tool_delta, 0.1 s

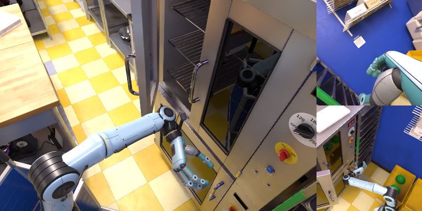R 174 761 321, 85 31 -42, -42 -6 -91, 56, tips 18 22 148, 25 95 149, 5 97 149, -15 97 145, -33 100 130. Camera 1930, 0 77 64, 100 0 0

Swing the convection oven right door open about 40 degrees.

R512469460524497490507t499494500i500501500m500499500r500500500l500500500
